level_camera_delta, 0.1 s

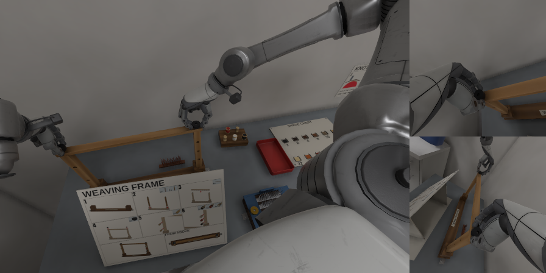R -29 427 427, -1 100 0, -100 -1 3, 22, tips 15 31 134, 26 68 135, 6 70 135, -11 46 60. L -434 428 328, -1 100 -1, 56 0 -83, 21, tips 16 -32 134, 26 -69 135, 7 -70 134, -11 -44 67. Base. Head -34 49. Camera 735, 0 75 66, 100 0 0

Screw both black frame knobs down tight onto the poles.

R499500500500500499485t492522493i500498500m500488495r500499501 L499501499500549499485t502480493i498511497m500509496r500499497 B500500500
